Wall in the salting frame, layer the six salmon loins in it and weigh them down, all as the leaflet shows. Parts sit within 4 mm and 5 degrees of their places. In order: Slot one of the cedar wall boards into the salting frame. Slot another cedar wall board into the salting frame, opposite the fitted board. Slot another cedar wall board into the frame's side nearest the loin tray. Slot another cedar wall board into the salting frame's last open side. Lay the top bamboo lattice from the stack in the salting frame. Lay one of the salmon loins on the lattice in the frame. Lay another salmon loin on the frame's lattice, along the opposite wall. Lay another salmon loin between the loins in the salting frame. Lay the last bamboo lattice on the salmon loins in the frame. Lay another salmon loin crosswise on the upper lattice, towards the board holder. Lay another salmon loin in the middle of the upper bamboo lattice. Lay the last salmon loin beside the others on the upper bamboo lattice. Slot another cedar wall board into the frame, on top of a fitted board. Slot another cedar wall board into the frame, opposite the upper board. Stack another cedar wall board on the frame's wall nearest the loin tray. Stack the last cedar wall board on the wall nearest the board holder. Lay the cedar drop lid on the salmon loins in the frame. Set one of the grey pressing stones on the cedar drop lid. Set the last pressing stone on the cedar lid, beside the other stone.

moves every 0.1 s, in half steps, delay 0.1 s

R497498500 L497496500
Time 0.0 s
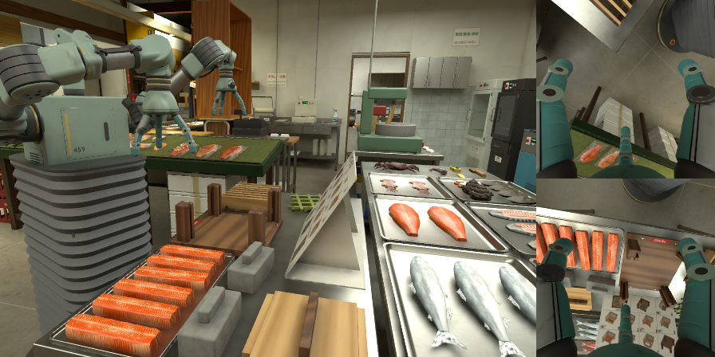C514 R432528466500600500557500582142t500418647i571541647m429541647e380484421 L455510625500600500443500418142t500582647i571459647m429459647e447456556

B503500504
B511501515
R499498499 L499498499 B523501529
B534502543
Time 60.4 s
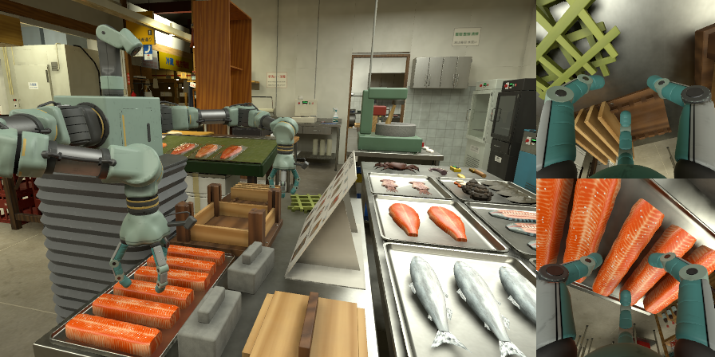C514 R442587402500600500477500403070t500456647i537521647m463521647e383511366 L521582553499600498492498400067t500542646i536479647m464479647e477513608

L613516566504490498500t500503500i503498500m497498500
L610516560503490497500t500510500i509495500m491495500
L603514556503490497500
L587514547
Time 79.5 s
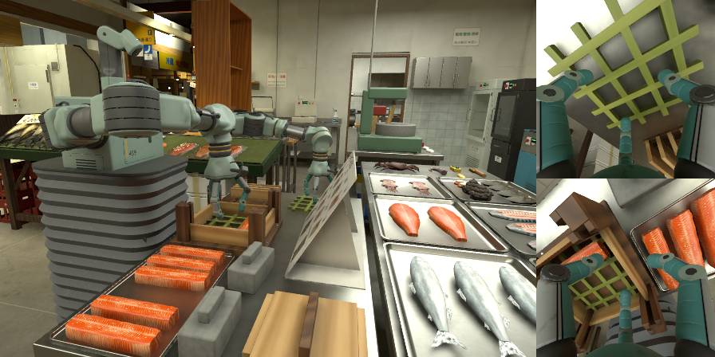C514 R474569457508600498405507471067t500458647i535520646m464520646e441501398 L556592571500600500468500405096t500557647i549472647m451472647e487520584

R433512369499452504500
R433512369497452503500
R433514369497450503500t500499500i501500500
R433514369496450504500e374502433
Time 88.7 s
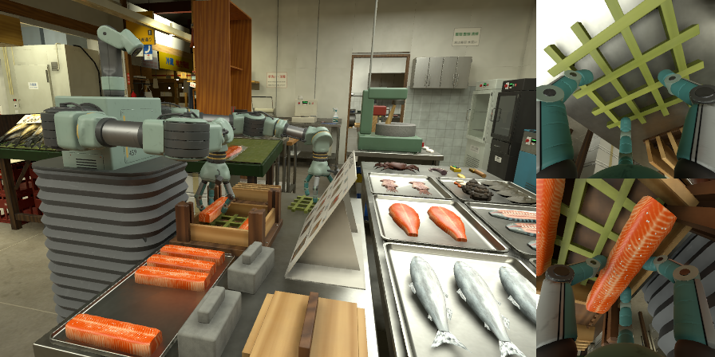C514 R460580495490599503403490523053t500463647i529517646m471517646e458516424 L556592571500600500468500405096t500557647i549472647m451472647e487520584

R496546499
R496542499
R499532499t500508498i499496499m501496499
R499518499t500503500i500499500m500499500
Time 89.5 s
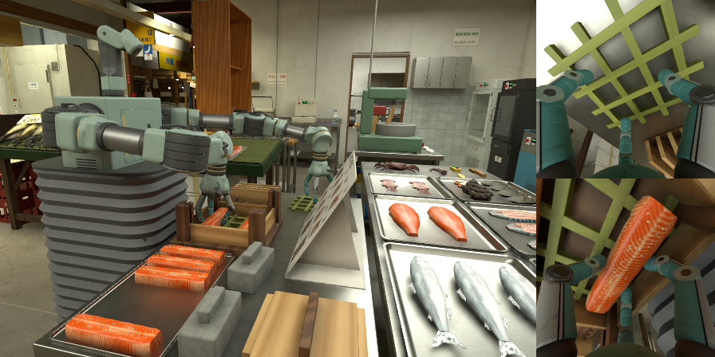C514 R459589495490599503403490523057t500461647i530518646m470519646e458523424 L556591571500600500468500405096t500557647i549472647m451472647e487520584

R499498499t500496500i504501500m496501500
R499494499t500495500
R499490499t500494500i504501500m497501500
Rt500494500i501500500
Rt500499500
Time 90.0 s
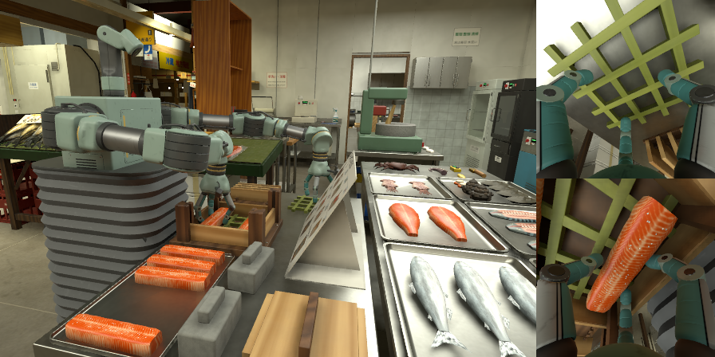C514 R459589495490599503403490523066t500457647i534520646m466520646e458523424 L556592571500600500468500405096t500557647i549472647m451472647e487520584

Rt500502500
Rm500499500
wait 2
R497476497m501500500
R497454497
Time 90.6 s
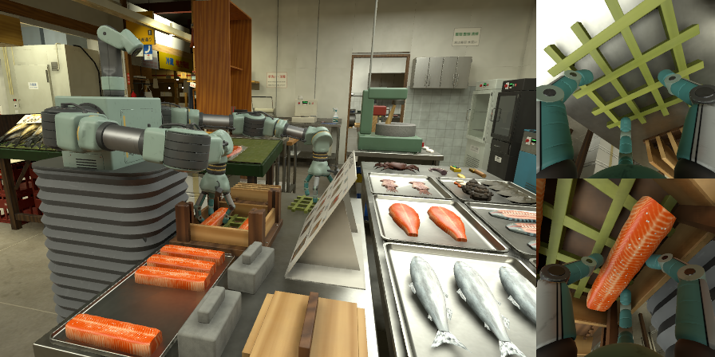C514 R459588495490599503403490523065t500458647i534520646m466520646e458522424 L556592571500600500468500405096t500557647i549472647m451472647e487520584

R497426497500494500500m501500500
R497414494500486500500i501501500m499500500
R499412480501474499500t500501500
R503420462503464497500i502501500
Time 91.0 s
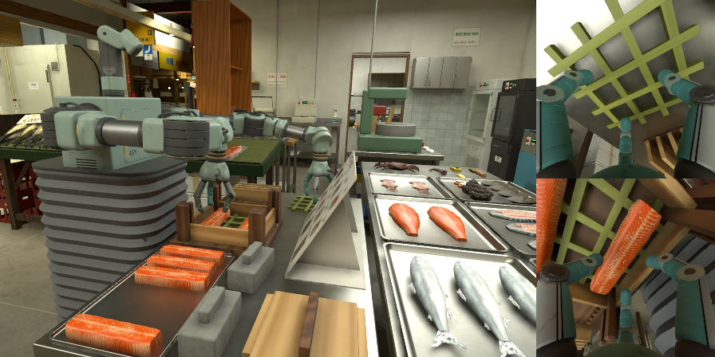C514 R459577495490599502402490519065t500458647i534520646m466520646e458515424 L556592571500600500468500405096t500557647i549472647m451472647e487520584

R506436437504456496500m499501500
R509450419504454496500m498501500
R510466403503452497500
R514478393503452497500
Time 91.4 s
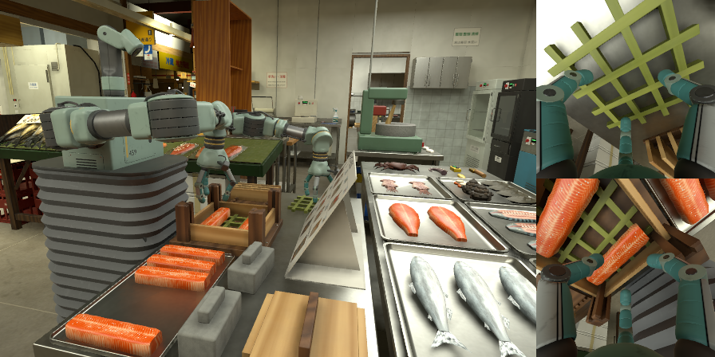C514 R461567485492600502400492495066t500458647i535521646m465520646e454505416 L556592571500600500468500405096t500557647i549472647m451472647e487520584

R512486386503452497500
R510490382503454494500
R502492380501454496500
R493494380501452496500t500499499i501501500m499501500
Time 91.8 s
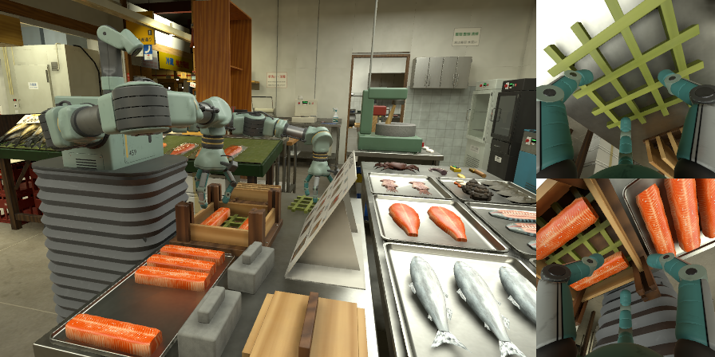C514 R463565466494600502405495468067t500458647i536521646m464521646e444500401 L556592571500600500468500405096t500557647i549472647m451472647e487520584

R483494382501452496500
R476494384501452496500t500499500
R467492385501452496500
R460494387500452497500t500499500i501500500
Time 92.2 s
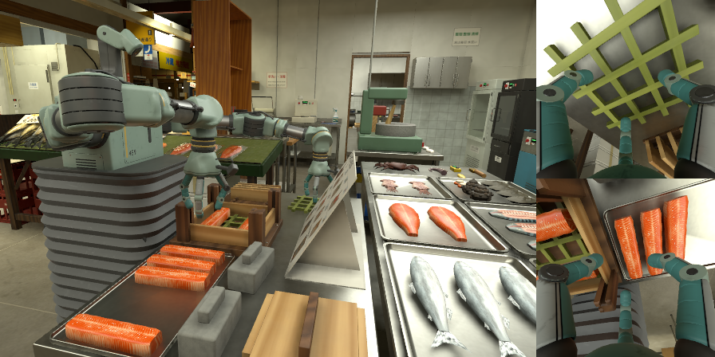C514 R461564446496600501417497444069t500457646i536521646m463521646e429498387 L556592571500600500468500405096t500557647i549472647m451472647e487520584

R454500393500452497500
R453508400500452497500
R457520414500452497500
R463534425500452497500
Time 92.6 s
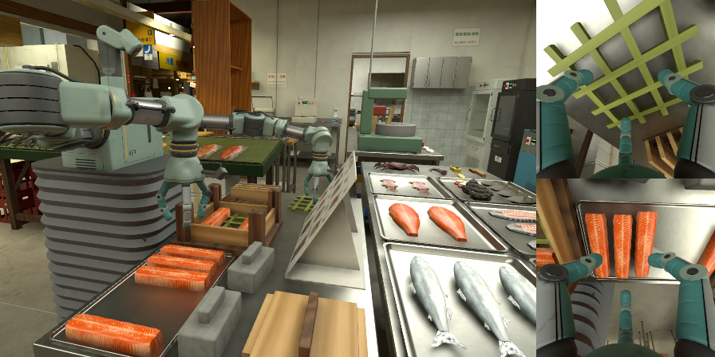C514 R454565429497600501436499423070t500457646i537521646m463521646e412498376 L556591571500600500468500405096t500557647i549472647m451472647e487520584

R468550441500452497500
R474564452498452496500
R480578466498454496500
R485586475498456496500
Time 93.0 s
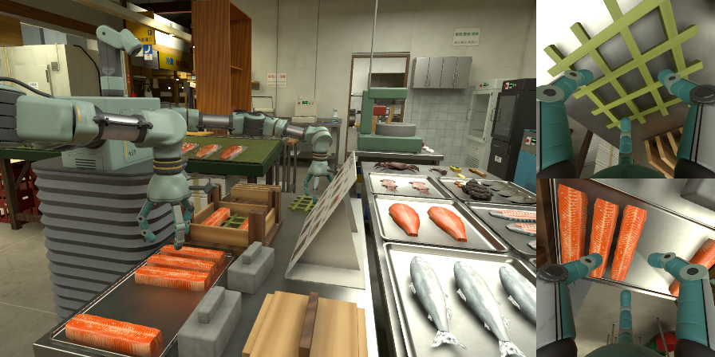C514 R449573418499600501459500409070t500457646i537521646m463521646e400502370 L556591571500600500468500405096t500557647i549472647m451472647e487520584

R491580486500462497500
R495564493500470497500
R497540497
R497518500499492499500
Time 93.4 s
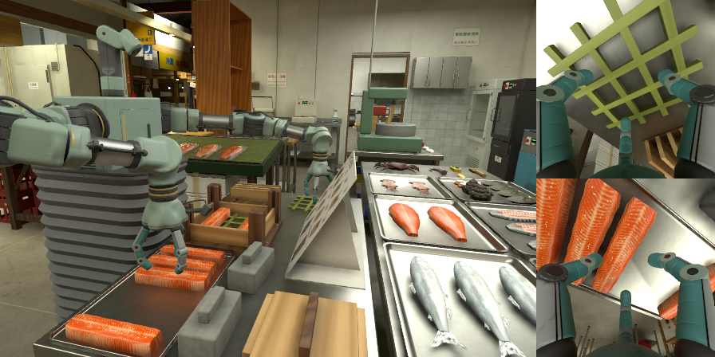C514 R448586416500600500479500402070t500457646i537521646m463521646e398508369 L556591571500600500468500405096t500557647i549472647m451472647e487520584

hold
hold
R499496501500500500500
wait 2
R499510501
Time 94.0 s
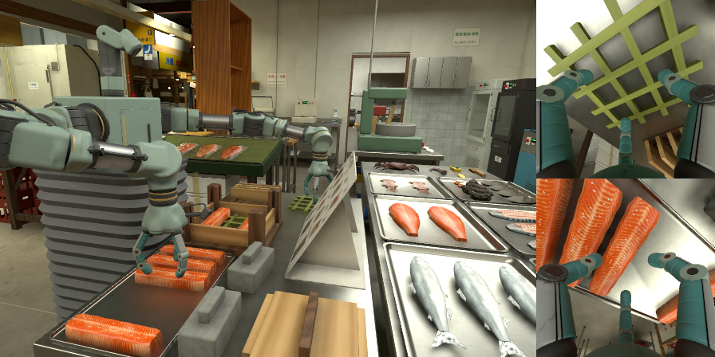C514 R448588416501600500481500402070t500457646i537521646m463521646e398510369 L556591571500600500468500405096t500557647i549472647m451472647e487520584

R497522503501500501500
R496534502
R497536500e513512504
R497536500
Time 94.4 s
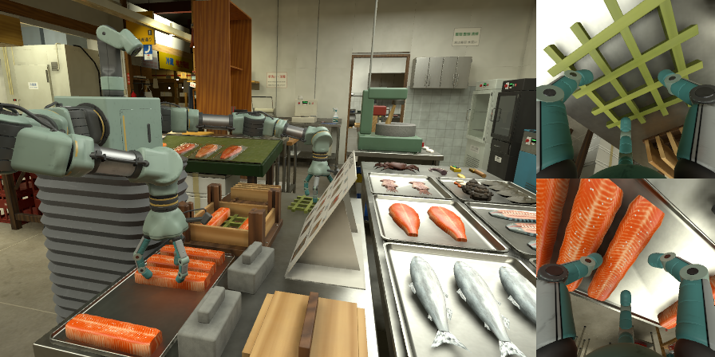C514 R448592416500600501481500402070t500457646i537521646m463521646e399511369 L556591571500600500468500405096t500557647i549472647m451472647e487520584

R499532501
R497522503
hold
hold
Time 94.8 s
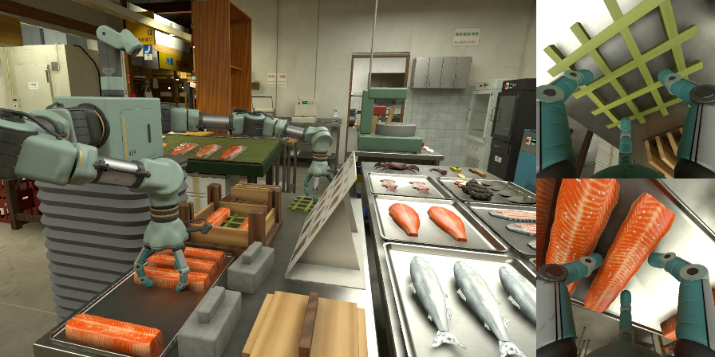C514 R447597416500600501481501402070t500457646i537521646m463521646e400513370 L556591571500600500468500405096t500557647i549472647m451472647e487520584

Rt500503500i497498500m503498500
Rt500511500i490494500m510494500
R499496499t500511500i490494500
Rt500499500i497498500m503498500
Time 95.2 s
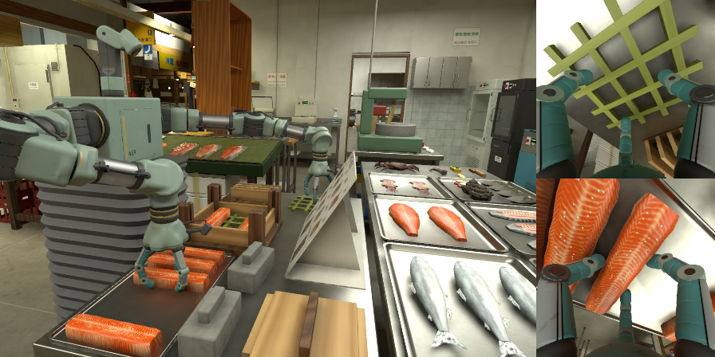C514 R447597416500600501481501402059t500462647i532519647m468519646e400513370 L556591571500600500468500405096t500557647i549472647m451472647e487520584

Rt500501499i499498499m501498499
Rt500505498i496496498m504496498
Rt500507498m503496498
R499498501t500509498i495495498m505495498
Rm504496499
Ri496495499
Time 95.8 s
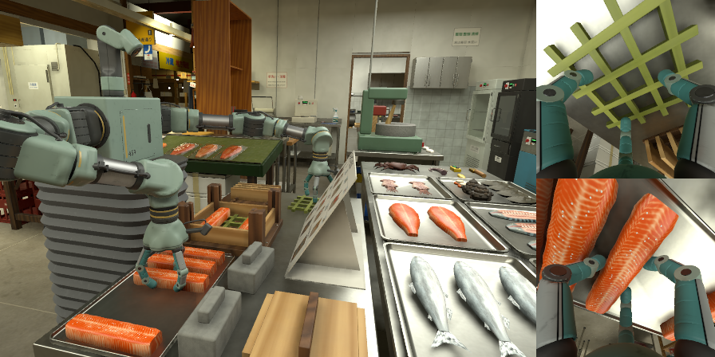C514 R447597416500600501481501402054t500462646i529517646m471517645e400513369 L556591571500600500468500405096t500557647i549472647m451472647e487520584

Rm503495499
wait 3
Ri497494499
R499496504
hold
hold
Rt500507499i498494499m502495500
hold
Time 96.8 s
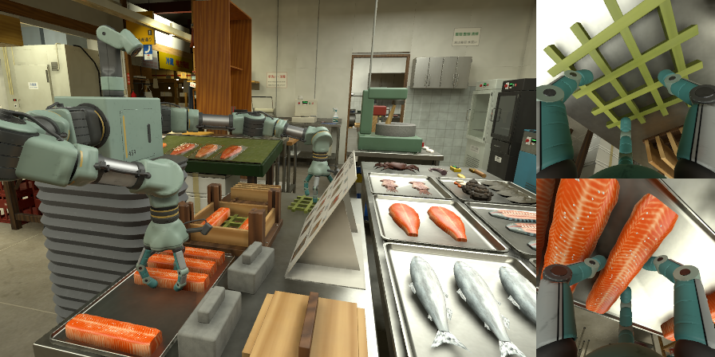C514 R448597416500600501481501402053t500462646i529516646m472517646e400513370 L556591571500600500468500405096t500557647i549472647m451472647e487520584

hold
R497476500
R499456501t500508498m501495499
R502440504500506500500
R503438511500514500500
